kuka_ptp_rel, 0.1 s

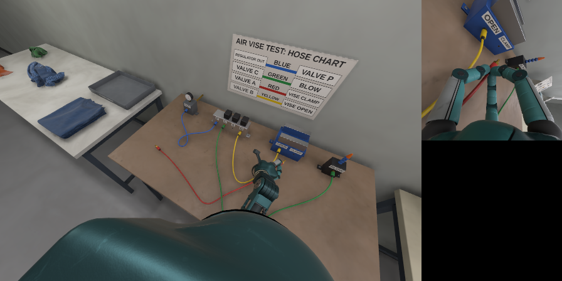R joints 8 -4 121 22 -70 59, 541 -65 76, 82 -40 -41, -19 -87 46, 4, tips 0 -13 153, 6 3 150, -10 6 152. Torso joints 684. Base. Camera 93 38 711, 52 30 -80, 51 -86 0

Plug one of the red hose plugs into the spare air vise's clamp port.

PTP_REL {A1 4.39, A2 3.23, A3 -3.57, A4 5.05, A5 -5.17, A6 -6.05}
GRIP(0.0)
